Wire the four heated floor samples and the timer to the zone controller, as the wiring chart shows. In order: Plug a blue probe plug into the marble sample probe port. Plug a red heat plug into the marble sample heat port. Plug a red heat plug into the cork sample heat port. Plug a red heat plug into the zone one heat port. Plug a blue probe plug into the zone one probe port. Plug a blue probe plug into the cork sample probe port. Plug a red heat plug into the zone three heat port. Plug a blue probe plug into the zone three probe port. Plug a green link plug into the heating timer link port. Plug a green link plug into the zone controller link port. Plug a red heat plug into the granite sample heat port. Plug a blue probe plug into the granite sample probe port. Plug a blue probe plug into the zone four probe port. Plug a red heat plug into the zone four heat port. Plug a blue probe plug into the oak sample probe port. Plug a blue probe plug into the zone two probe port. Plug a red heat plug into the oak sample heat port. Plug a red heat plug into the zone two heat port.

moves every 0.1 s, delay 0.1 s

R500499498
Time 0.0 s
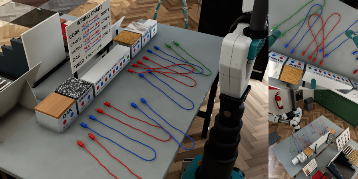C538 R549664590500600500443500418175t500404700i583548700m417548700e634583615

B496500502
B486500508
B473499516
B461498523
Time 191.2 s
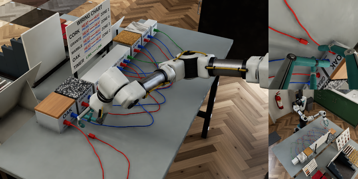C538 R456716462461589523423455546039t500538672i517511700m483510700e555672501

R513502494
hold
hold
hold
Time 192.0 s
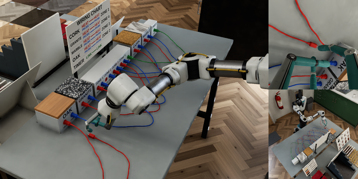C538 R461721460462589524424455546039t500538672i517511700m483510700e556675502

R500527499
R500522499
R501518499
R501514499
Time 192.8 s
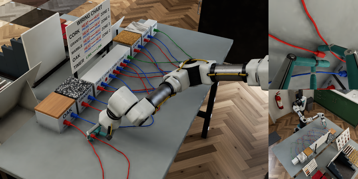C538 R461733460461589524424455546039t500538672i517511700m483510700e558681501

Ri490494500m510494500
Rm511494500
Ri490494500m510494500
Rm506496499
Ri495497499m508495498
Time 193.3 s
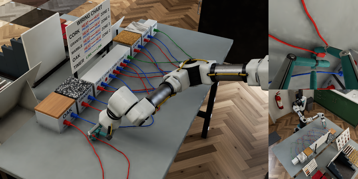C538 R461732460461589524424455546026t500538672i509505700m491505701e558681501

Ri492496498m510493497
Ri490494497m512492496
Ri487494496m513492495
Ri485495495m513493494
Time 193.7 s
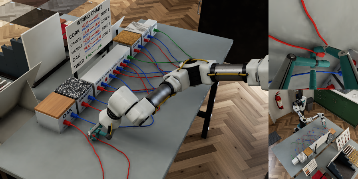C538 R460732460461589524424455546023t500538672i508502700m493502700e558681501

Ri483497494m513496494
Ri482498493m513498494
Ri482500493m514500494
R501501499
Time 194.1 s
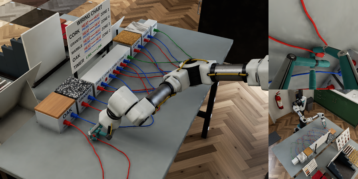C538 R460732460461589523424455546022t500538672i506502700m492502700e558681501

R501499499
R501491499e499493503
R501481501
R503469511
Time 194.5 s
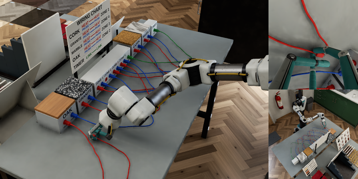C538 R461730460461589523424455546022t500538672i506503699m492503699e558679502

R507464523500499500500
R511467540
R514475551500498500500e526487536
R516484559e533489539
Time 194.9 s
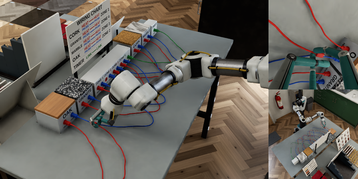C538 R463720470461589523423455546022t500538672i506503699m492503699e560675507

R516490562e536491538
R517495563500499500500e538494535
R517498562e538495532
R517498563501498500500e538494529
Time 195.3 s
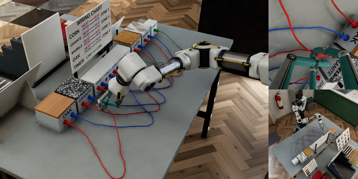C538 R469718495460589522423455544022t500538672i506503699m492503699e576672523

R517498563e538494526
R517499563e538493524
R517501562500499500500
R517503561500499500500
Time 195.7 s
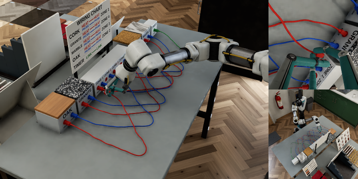C538 R475718517460589522422454543022t500538672i506503699m492503699e589669532

R516506559500498500500
R513510553
R509513546
R502513533
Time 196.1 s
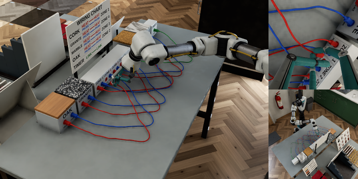C538 R479720535460589521421455541022t500538672i506503699m492503699e597669536

R495509522
R494504511
hold
hold
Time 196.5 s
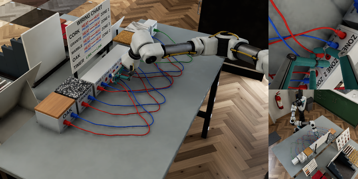C538 R478724543460589521421455541022t500538672i506503699m492503699e599669536

hold
hold
R499499499501498501500
R497499500501497502500
R495499502502497503500
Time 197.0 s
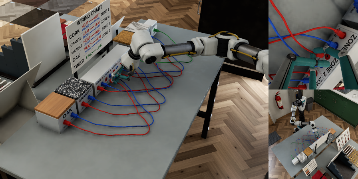C538 R478724543459589521421454540022t500538672i506503699m492503699e599669536

R493499503
R492498503501498501500
R491497504
R490496504e492496498
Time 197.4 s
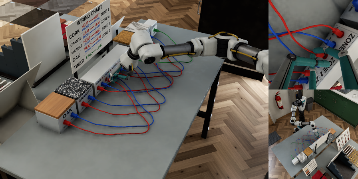C538 R475724544457588521421452537022t500538672i506502699m492502699e598670535

R489495505500500501500
R488495505
R488496505
R490497504i500512503m505513503
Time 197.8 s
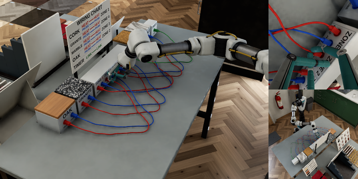C538 R472723546457588520421452537025t500538672i506494697m492494697e595669535

R492497503i502518505
Ri503519505m505514504
Ri504520505m503516504
Ri504520505m501517504
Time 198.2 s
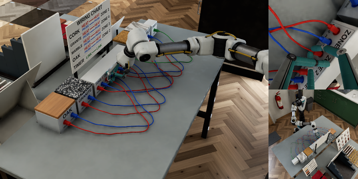C538 R472723546457588521420452538024t500538672i509496699m494495699e594669534

R494498500i505521505m498519504
R497499499
R501500497
R503500496
R504500496
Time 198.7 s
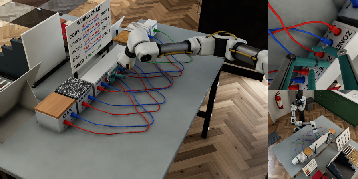C538 R473724546457588521421452537023t500538672i509502701m493502701e596669535

R502499497
Ri494498497m503500497
Ri492496495
Ri491494495m503497496
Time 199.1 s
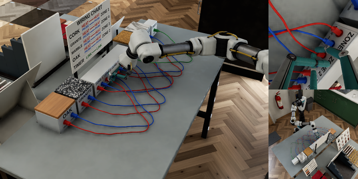C538 R474724545456587521421452537024t500538672i508504700m492504700e597669535

Ri490494495m506497496
Ri489495495m509498496
Ri489496496m512499497
R502498498i507505498m494506498
hold
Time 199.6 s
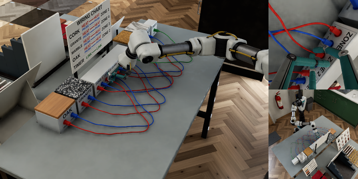C538 R473724545456587521421451537023t500538672i507503698m491503698e597669535

Ri507505498m493505498
Ri509506501m490505501
Ri505503502m495502502
Rm498501502
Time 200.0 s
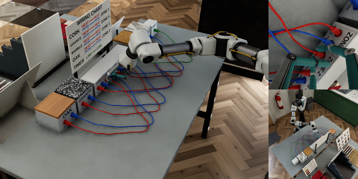C538 R474724545456587521421451537040t500538672i517510698m481510697e597669535

Ri500500502m502500503
Rm504499503
Rm502499501
Rm500500499
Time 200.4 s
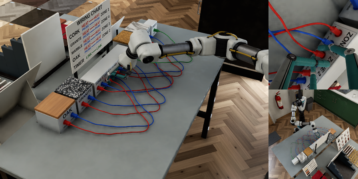C538 R474724545456587521421451537038t500538672i517510700m484509701e597669535

hold
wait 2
R504492497
R508484495
R515473492
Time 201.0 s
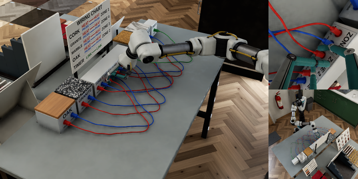C538 R474723545456587521421451537039t500538672i517510700m483510699e598669536

R521466488500501499500
R528459485
R531456482499501498500
R533454482499502498500e518480509
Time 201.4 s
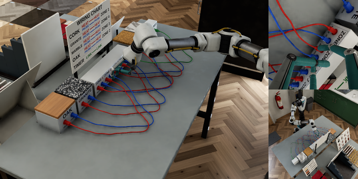C538 R482711541456587521421452538039t500538672i517510700m483510699e603664539

R533454482e516479508
R531457483499502498500
R528462484
R521471487
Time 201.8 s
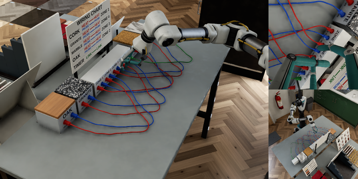C538 R493696535458588521421453540039t500538672i517510700m483510699e609658541

R515478491
R509487494
hold
R502497498500500499500
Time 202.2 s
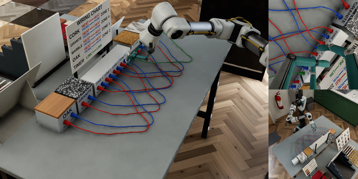C538 R498690532459589521421454540039t500538672i517510700m483510699e610656542

hold
R500499499
hold
hold
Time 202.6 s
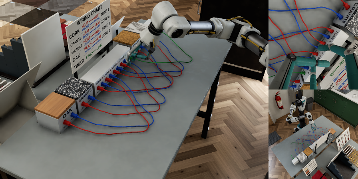C538 R498689533460589521421454541039t500538672i517510700m483510699e610656542

hold
hold
hold
hold
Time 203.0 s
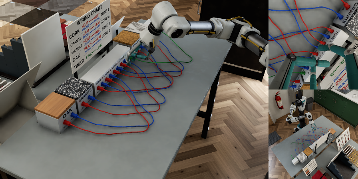C538 R498690533460589521421455541039t500538672i517510700m483510699e610656542

hold
hold
hold
hold
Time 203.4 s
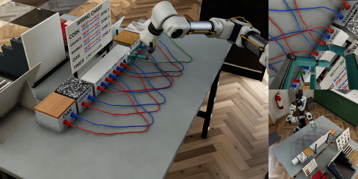C538 R498690533460589521421455541039t500538672i517510700m483510699e610656542

done
